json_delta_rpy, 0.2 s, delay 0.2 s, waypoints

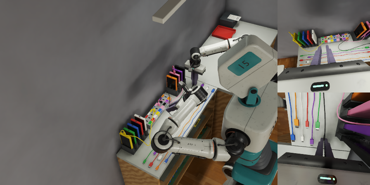R 508 -336 15, 0 -1 -100, 100 -4 0, 6. L 441 101 244, 65 0 -76, 0 -100 0, 20. Base. Camera -139 1036 1544, 44 -53 -72, -83 -55 -11

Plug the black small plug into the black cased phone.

{"right": {"position": {"x": -22.8, "y": 7.8, "z": 84.1}, "rotation": {"roll": 9.5, "pitch": -0.3, "yaw": 0.2}, "grip": 0.00}, "left": {"position": {"x": -0.2, "y": -2.1, "z": 0.4}, "rotation": {"roll": 0.0, "pitch": 0.0, "yaw": -1.8}, "grip": 0.19}}
